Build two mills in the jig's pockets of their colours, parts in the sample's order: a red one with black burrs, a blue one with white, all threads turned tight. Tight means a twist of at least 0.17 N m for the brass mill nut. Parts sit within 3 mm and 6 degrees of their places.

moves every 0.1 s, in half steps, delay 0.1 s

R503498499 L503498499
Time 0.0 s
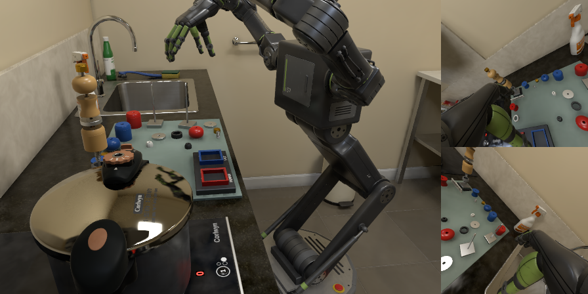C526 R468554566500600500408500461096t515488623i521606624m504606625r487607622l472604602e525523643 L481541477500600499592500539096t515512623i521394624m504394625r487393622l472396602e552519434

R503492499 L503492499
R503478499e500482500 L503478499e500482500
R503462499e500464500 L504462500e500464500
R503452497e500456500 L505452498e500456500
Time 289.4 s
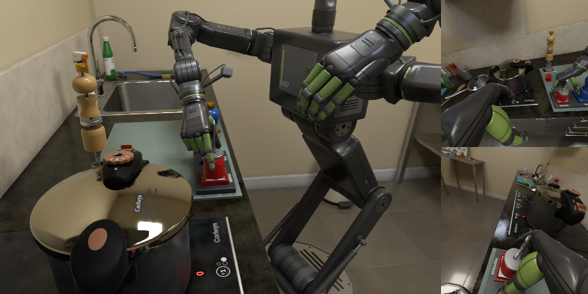C526 R495592437537593496487500401059t515495624i515595626m507543574r490541566l479539559e470530537 L546545390483593533589500545071t515496624i521411625m504411625r487410622l473408608e640542393

R464470499500502500500t500512500i500490500
R454482498500510500500t500506500i500496500
R445494496500522500500t500506500i500497500e503486506
R444502495499530502500t500502500i500499500
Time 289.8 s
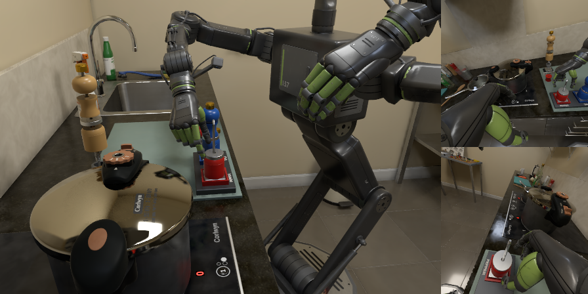C526 R488587437536593494484500401040t515508624i515583626m507543574r490541566l479539559e470531538 L546545390483593533589500545071t515496624i521411625m504411625r487410622l473408608e640542393

R446506495497534501500t500507500i501493500m500500499r500500499l500500499
R447508497497534501500t500501500i500498500m499500500r500499500l501500500
R447512497500534500500t500509499i500491499m500500499r500500499l500500499
R448512495500532500500t500499500i500502500m500500501r500500501l500500501e512476481
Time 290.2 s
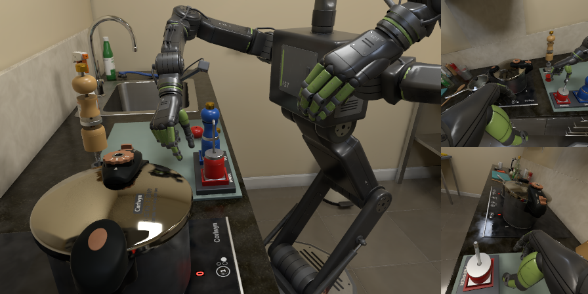C526 R474589435534593484458500409033t515513625i515579626m506543573r490540566l479539559e471526538 L546545390483593533589500545071t515496624i521411625m504411625r487410622l473408608e640542392

R448512495499532502500
R448512495499534502500i500505500
R450512496499534502500e509494478
R446510495499528502500e499516484
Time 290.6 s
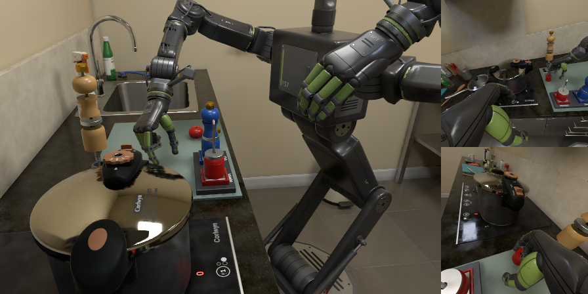C526 R463593433529593476437500423034t515513625i515581625m506543574r490540566l478539560e474522534 L546545390483593533589500545071t515496624i521411625m504411625r487410622l473408608e640542393

R447512493500520500500e489538490
R454512494500512500500e486546493
R465510498e488540496
R480504499499502502500e495524497
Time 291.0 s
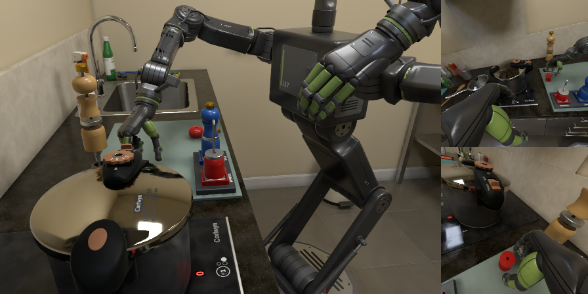C526 R451596431526593473427501432035t515512625i515581625m506543574r490540566l478539560e471530533 L546545390483593533589500545071t515496624i521411625m504411625r487410622l473408608e640542393

hold
hold
hold
hold
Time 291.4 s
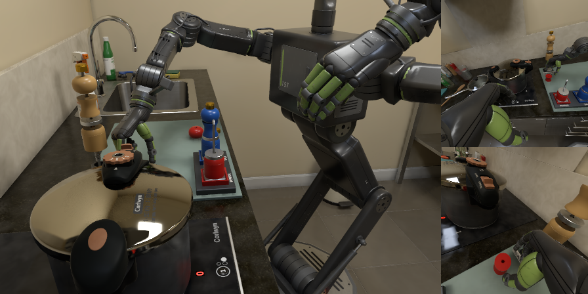C526 R450596431525593473426500432035t515512625i515581625m506543574r490540566l478539560e471531533 L547545390483593533589500545071t515496624i521411625m504411625r487410622l473408608e640542393

hold
hold
hold
R505514498
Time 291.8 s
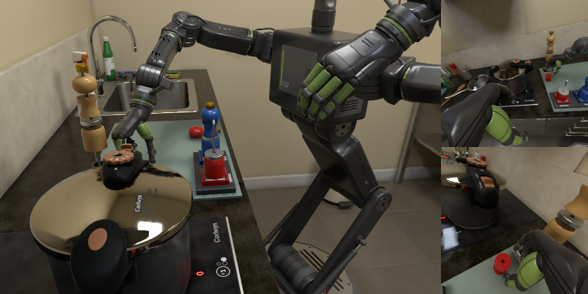C526 R449596431525593473426500432035t515512625i515581625m506543574r490540566l478539560e471531533 L546545390483593533589500545071t515496624i521411625m504411625r487410622l473408608e640542392

R511530492e498528487
R513540489e497538485
R512540490
R510532494
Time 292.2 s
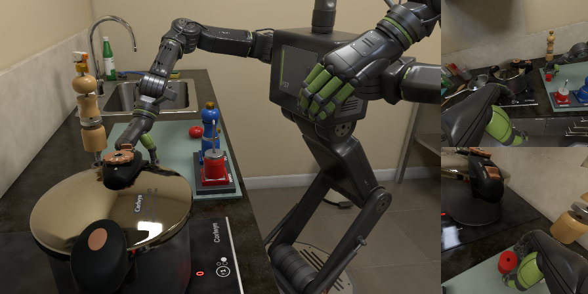C526 R451604429525593473427500432035t515512625i515581625m506543574r490540566l478539560e471536531 L546545390483593533589500545071t515496624i521411625m504411625r487410622l473408608e640542392

R508520497
R504508500
hold
hold
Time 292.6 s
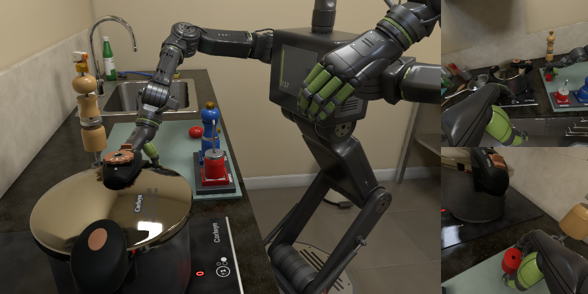C526 R452608428525593473426500432035t515512625i515581625m506543574r490540566l478539560e471539529 L546545390483593533589500545071t515496624i521411625m504411625r487410622l473408608e640542392

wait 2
Rt500506500i500495500
hold
Rt500506500i500495500
Rt500504500i500495500
Rt500504500i500495500
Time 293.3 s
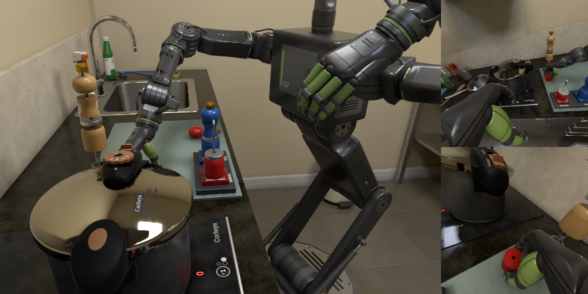C526 R452608428525593473426500432026t515519625i515576625m506543574r490540566l478539560e471539529 L546545390483593533589500545071t515496624i521411625m504411625r487410622l473408608e640542392

Rt500504500i500495500
Rt500504500i500495500
Rt500505500i500495500
Rt500505500i500495500
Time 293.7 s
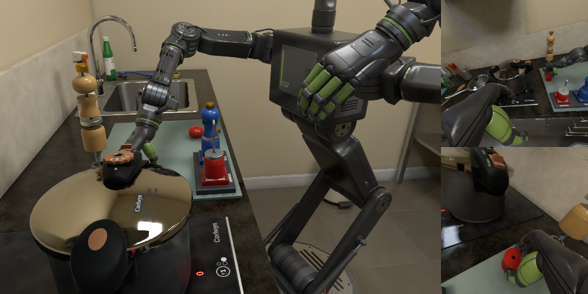C526 R452608428525593473426500432019t515523625i515571625m506543574r490540566l478539560e471539529 L546545390483593533589500545071t515496624i521411625m504411625r487410622l473408608e640542392

Rt500504499i500496499
Rt501513496i502487496m500500498r500500498l500500498
Rt502522493i503478493m500500497r500500497l501500497
R501488503t502524492i503476491m500500497r500500497
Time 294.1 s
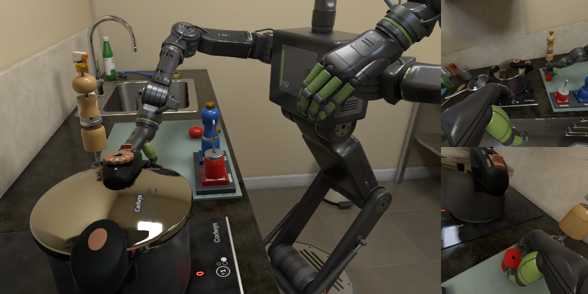C526 R452608428525593473426500432015t515525624i515568625m506543574r490540566l478539559e471539529 L546545390483593533589500545071t515496624i521411625m504411625r487410622l473408608e640542392

R503468504t502524492i503475491m500500497r500500497l501501497
R512448506500496500500m500500497r500500497
R529432513500488500500m500500497r500500497l500500498
R546424520500478500500m500500497r500500497l500500498e499464529
